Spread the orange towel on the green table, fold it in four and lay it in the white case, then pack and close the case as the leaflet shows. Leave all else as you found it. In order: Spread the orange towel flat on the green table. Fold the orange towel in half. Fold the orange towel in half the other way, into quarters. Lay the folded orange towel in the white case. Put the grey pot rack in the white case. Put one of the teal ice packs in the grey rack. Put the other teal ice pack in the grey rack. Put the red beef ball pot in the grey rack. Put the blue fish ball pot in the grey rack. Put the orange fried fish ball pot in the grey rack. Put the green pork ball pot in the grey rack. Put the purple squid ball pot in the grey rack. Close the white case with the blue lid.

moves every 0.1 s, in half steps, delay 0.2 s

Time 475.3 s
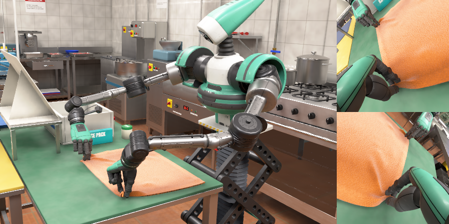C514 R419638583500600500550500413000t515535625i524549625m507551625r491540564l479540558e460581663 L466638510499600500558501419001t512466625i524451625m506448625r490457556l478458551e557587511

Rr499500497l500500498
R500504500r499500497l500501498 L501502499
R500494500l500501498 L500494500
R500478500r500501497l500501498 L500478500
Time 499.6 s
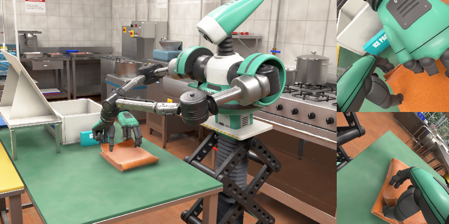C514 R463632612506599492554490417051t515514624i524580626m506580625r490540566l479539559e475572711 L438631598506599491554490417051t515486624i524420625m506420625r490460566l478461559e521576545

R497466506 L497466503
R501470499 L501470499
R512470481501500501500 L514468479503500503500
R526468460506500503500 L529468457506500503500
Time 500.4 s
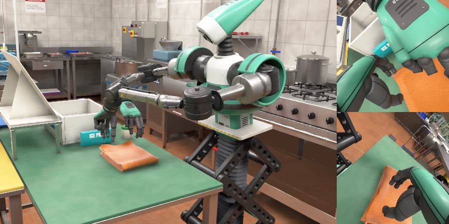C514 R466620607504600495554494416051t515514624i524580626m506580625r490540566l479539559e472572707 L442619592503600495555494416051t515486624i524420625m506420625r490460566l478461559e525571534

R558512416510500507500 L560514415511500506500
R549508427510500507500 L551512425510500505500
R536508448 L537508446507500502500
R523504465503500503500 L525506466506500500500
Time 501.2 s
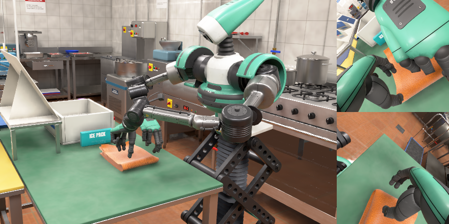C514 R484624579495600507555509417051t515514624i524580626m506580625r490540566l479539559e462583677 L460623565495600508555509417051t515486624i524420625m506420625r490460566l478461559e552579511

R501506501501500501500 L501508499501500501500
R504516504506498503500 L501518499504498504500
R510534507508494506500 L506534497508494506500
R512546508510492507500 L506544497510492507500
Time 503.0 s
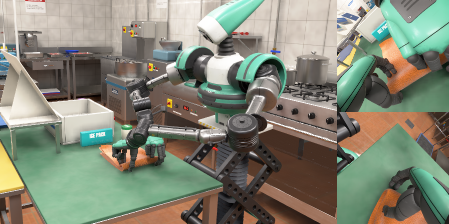C514 R486638581489598514558518421045t515515624i524575625m506575625r490540566l479539559e463587675 L461637564489598514558518421044t515482624i524423625m506424625r490460566l478461559e557588512

R498502504t500504500i500495500m500495500 L499504501t500496500i500505500m500504500
R497502503t500505500i500495500m500495500 Lt500496500i500505500m500505500
R497502503i500495500m500495500 L499504501t500496500i500505500
R497502503t500505500i500495500m500495500 Lt500496500i500505500m500505500
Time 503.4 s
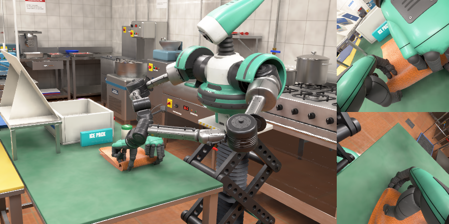C514 R486638582489598514558518421036t514518624i524569625m506569625r490540566l479539559e463587676 L460637565489598514558518421036t515478624i524427625m506428625r490460566l478461559e556588512

R497504503t500505500i500495500m500495500 L500506500t500496500i499506500m500505500
R497504503t500505500i500494500m500495500 L500506500t500495500i499506500m500505500
R498504504t500506500i500494500m500494500 L499506501t500495500i500507500m500506500
R498504504t500507500i500494500m500494500 L499506501t500494499i500502499m500506499
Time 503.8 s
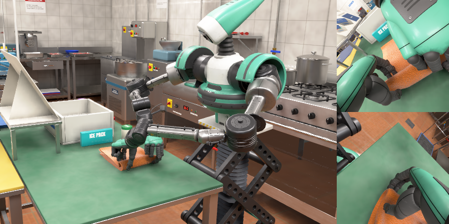C514 R485638583489598514558518421028t515520624i524563626m506564626r490540566l479539559e463586676 L460637566489598515558518421029t515475625i524430626m506432626r490460566l478461559e556588513

R496504504t501507500i500494500m500494500 Lt499494499m500506499
Rt501502500i500494500m500494500 Lt499494499m500506499
Ri500494499m500494499 Lm500506500
Ri499493499m500493499 Lt500495500i500499500m500506499
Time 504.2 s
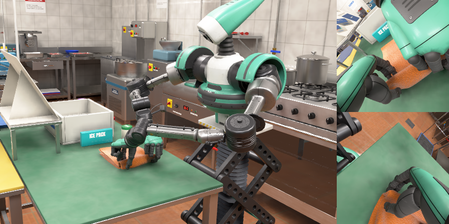C514 R485638583489598514558518421019t514523625i524556626m506558626r490540566l479539559e463586677 L459637566489598515558518421022t515471625i524432625m506437626r490460566l478461559e556588513

Ri499494499m500494500 Lm500502499
Ri499494499m500494500 Lt500495500
Rt501513498i499495498m499496498 Lt500494500i500499501
Rt502527493i497490496m498490494r500500497l500500498 L500506500t500493499m500502499
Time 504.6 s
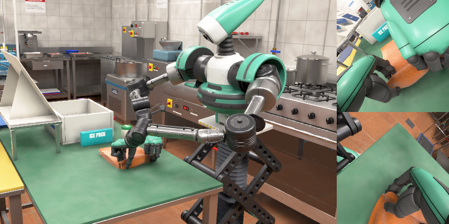C514 R485638583489598514558518421014t515522625i524551626m507552626r490540566l479539559e463586677 L459637566489598515558518421019t515469625i524432625m506438627r490460566l478461559e556588513

Rt504539487i495485493m498486490 Lt500492499i500499500e496494498
Rt504540485i494483492m499484490r500500497l501500497 Lt500492499
Rr500500497 Lt500497499i500501500
Rt505538485i495482492r500500497l501501498 Lt501485495i499508499m500508497r500500499l501500499
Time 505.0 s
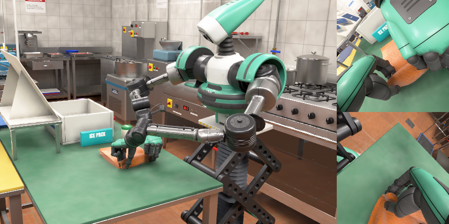C514 R485638583489598514558518421008t514525625i524548625m505549625r490540564l479539558e463586677 L459637566489598514558518421016t515465625i524431625m506438626r490460566l478461559e555587513

Rm499484490r500500497l500500498 Lt503473488i498514497m499515494r500500497l501500497
Rt505539484r500500497l500500498 Lt504466482i498518494m499519491
Rm498483490l500500498 Lt504469484i498517495r500500497
Rr500501497l500501498 Lr500500497l501500498
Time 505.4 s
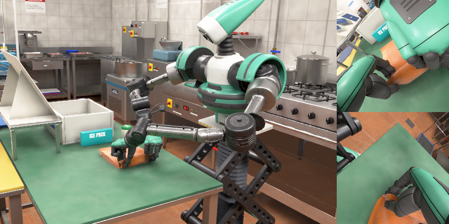C514 R485638583489598514558518421007t514526625i524547625m506549625r490540561l479540555e463586677 L459636566489598514558518421010t515460624i523433625m506439626r490460565l479461558e555587513

Rl500501498 Ll501499498
Rt504540484m497483490 Lr500500497l500499498
R500500503r499501499l500501499 L501502499l500500498
R498490504 L500492500r500499497l500500498
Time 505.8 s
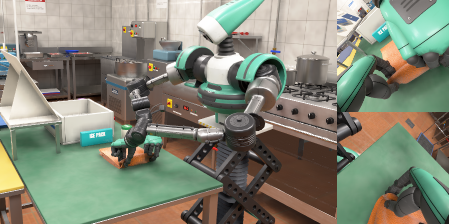C514 R485638583489598514558518421007t515526625i524548625m507548625r490541558l479540552e463586677 L459636566489598514558518421007t516459624i523435625m508440625r490460561l479460555e555587513

R497470506r500501499l500501499 L497470500l500499498
R497442503m497483490r500501499 L494442500r500499498l500499498
R497418491497502497500 L496416490499500499500r500499498
R504406472r500501499 L504406472497502497500l500499499
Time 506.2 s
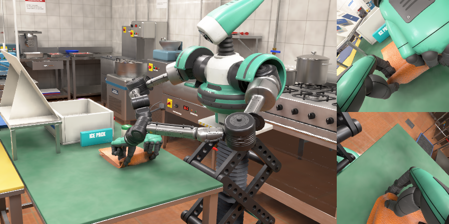C514 R484635584489598514558518421006t515527625i524548625m507548625r490542557l478541551e463585678 L459634566489598514558518421006t516459624i523435625m508440625r490459558l479460553e555586512

R510408449496502496500 L509406451496502496500t503470484r500499499e505450476
R515416431496502496500 L515416431495502494500r499498499
R519426420493502495500e489478418 L517426419493502495500
R522432414493502495500e495474415 L520432416493502495500
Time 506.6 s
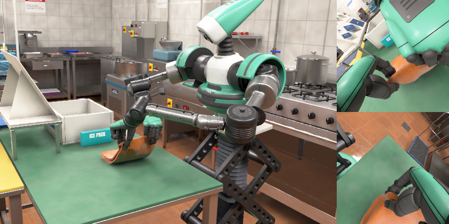C514 R485617578491599512558515420006t515527625i524548625m507548626r490543556l478542551e460580671 L460616561491599512558515420006t516459624i523435625m508440625r490458556l478458551e555578509

R523434413493504495500 L522436414492502494500
R523434413493504495500 L523434413493502493500
R523436413490502495500 L523436413493502493500
R520436413490502495500 L520434413493502495500
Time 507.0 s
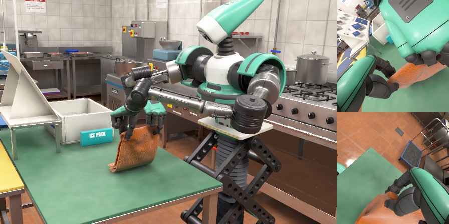C514 R489602561495600508557509418006t515527625i524548625m507548626r490543556l478542551e459575653 L464601544494600507557509418006t516459624i523436625m508440625r490457556l478458551e559570504

R520436413490502495500 L520434413492504494500
R520434413492504497500 L522434414492504494500
R523434413492504497500 L522434417492502494500e496456498
R523434413490504495500 L522434414492502494500e493452501
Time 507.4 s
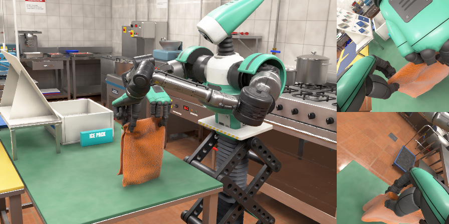C514 R494588542499600503556503417006t515527625i524548625m507548626r490543556l478542551e462569636 L469587525498600502556503417006t516459624i523436625m508441625r490457556l478458551e560563503

R522438417490502495500e539452434 L522438417493502495500
R518444426493502495500e539442445 L520444427493502495500
R515454440494502497500t505540484e533444462 L515454443493502495500
R509470459e524460475 L509470462
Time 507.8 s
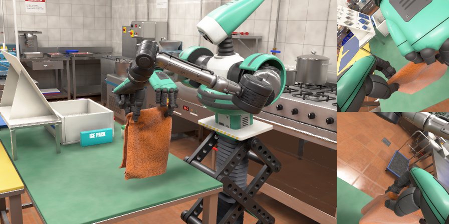C514 R499574524502600498554497416006t515527625i524548625m507548626r490543556l478542551e470560620 L474574507501600498554497416006t516459624i523436625m508441625r490457556l478458551e559554503

R502482476494502500500m497482489e510476490 L505482479
L500492492
Rt505540483 L500498500499500499500
hold
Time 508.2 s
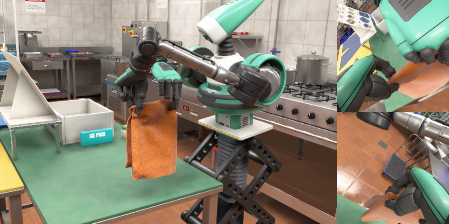C514 R502567514503600495553494416006t515528625i524548625m507549626r490543556l478542551e475551613 L476567498503600495553494415006t516459624i523436625m508441625r490457556l478458551e556548504

hold
hold
hold
hold
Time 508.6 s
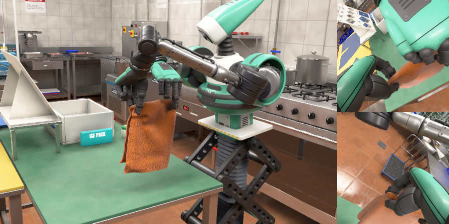C514 R502567514503600494553493415006t515528625i524548625m507549626r490543556l478542551e475550613 L476566498504600495553493415006t516459624i523436625m508441625r490457556l478458551e556548504

L500498500
hold
hold
hold
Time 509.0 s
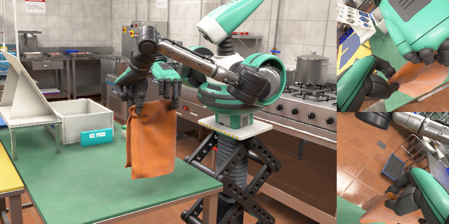C514 R501567514503600494553493415006t515528625i524548625m507549626r490543556l478542551e475550614 L476566497504600495553493415006t516459624i523436625m508441625r490457556l478458551e556548504

hold
hold
hold
hold
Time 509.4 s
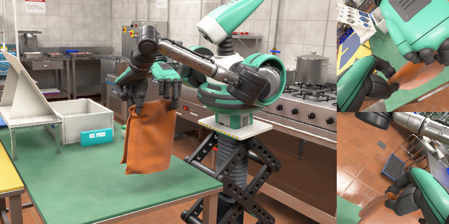C514 R501567514503600494553493415006t515528625i524548625m507549626r490543556l478542551e475550614 L476566497504600494553493415006t516459624i523436625m508441625r490457556l478458551e556548504

hold
hold
hold
hold
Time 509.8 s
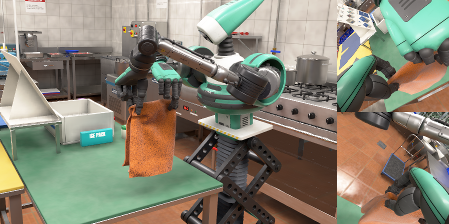C514 R501567514503600494553493415006t515528625i524548625m507549626r490543556l478542551e475550614 L476566497504600494553493415006t516459624i523436625m508441625r490457556l478458551e556548504

hold
hold
hold
hold
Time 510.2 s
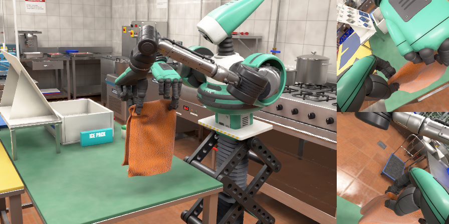C514 R501567514503600494553493415006t515528625i524548625m507549626r490543556l478542551e475550614 L476566497504600495553493415006t516459624i523436625m508441625r490457556l478458551e556548504

hold
hold
hold
hold
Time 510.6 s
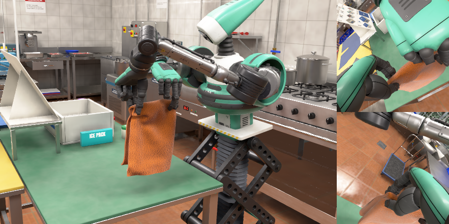C514 R501567514503600494553493415006t515528625i524548625m507549626r490543556l478542551e475550614 L476566497504600495553493415006t516459624i523436625m508441625r490457556l478458551e556548504

hold
hold
hold
hold
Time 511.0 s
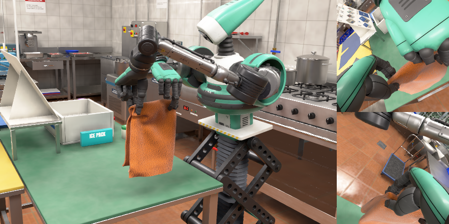C514 R501567514503600494553493415006t515528625i524548625m507549626r490543556l478542551e475550614 L476566497504600494553493415006t516459624i523436625m508441625r490457556l478458551e556548504

hold
hold
hold
hold
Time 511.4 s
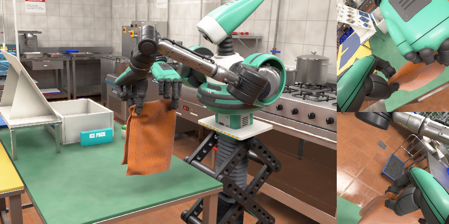C514 R501567514503600494553493415006t515528625i524548625m507549626r490543556l478542551e475550614 L476566497504600495553493415006t516459624i523436625m508441625r490457556l478458551e556548504

hold
hold
B500499500
B500496500
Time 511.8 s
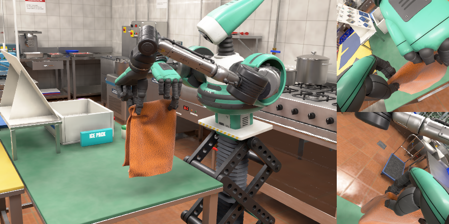C514 R501567514503600494553493415006t515528625i524548625m507549626r490543556l478542551e475550614 L476566497504600495553493415006t516459624i523436625m508441625r490457556l478458551e556548504

B499490500
B499483500
B499476500
B499470501
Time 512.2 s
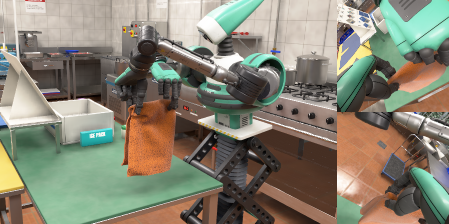C514 R501567515503600494553493415006t515528625i524548625m507549626r490543556l478542551e474550615 L476567498504600495553494415006t516459624i523436625m508441625r490457556l478458551e555548506

B499465501
B499460501
B499454500
B499449501
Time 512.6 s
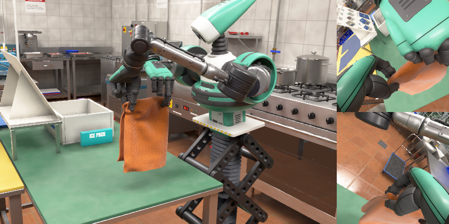C514 R495567525503600494553493415006t515528625i524548625m507549626r490543556l478542551e468550625 L470566509504600495553493416006t516459624i523436625m508441625r490457556l478458551e549548516

B498445501
B498441501
B498437501
B498434501
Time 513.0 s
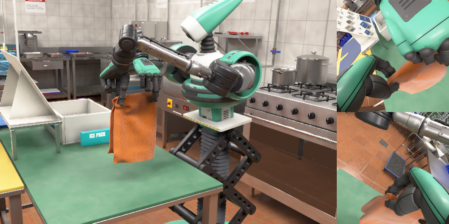C514 R484567543503600494553493416006t515528625i524548625m507549626r490543556l478542551e458550643 L459566527504600495553493416006t516459624i523436625m508441625r490457556l478458551e539548534

B498432501
B498430501
B498429501
B498428501
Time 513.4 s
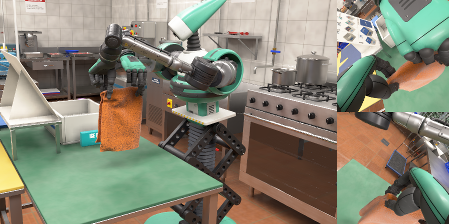C514 R471567567503600494553493416006t515528625i524548625m507549626r490543556l478542551e443550667 L445566550504600495554493416006t516459624i523436625m508441625r490457556l478458551e525548558

B498428501
B498428501
B498429501
B498431501
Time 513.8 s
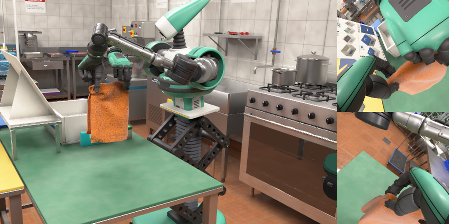C514 R455567593503600494554493416006t515528625i524548625m507549626r490543556l478542551e428550692 L430566576504600495554493416006t516459624i523436625m508441625r490457556l478458551e509548584

B498434501
B498436501
B498439501
B498443501
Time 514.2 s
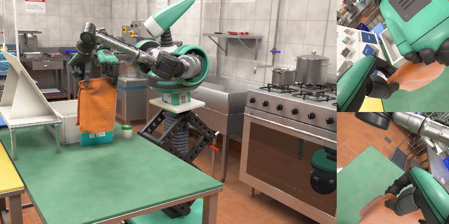C514 R440567618504600494554493416006t515528625i524548625m507549626r490543556l478542551e413550717 L415566601504600494554493416006t516459624i523436625m508441625r490457556l478458551e495548609

B498448501
B499453501
B499458501
B499463500
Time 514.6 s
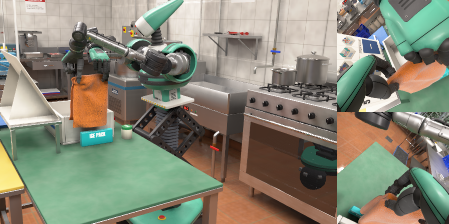C514 R428567639504600494554493416006t515528625i524548625m507549626r490543556l478542551e400550738 L403566622504600494554493416006t516459624i523436625m508441625r490457556l478458551e482548630

B499468500
B499474500
B499481501
B500488500
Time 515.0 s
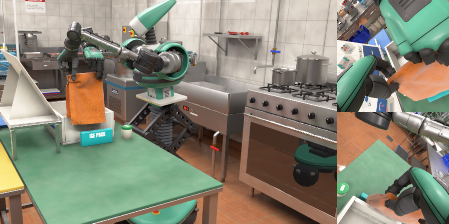C514 R420567652504600494554493416006t515528625i524548625m507549626r490543556l478542551e392550751 L395566636504600494554493416006t516459624i523436625m508441625r490457556l478458551e474548644

B500494500
hold
hold
hold
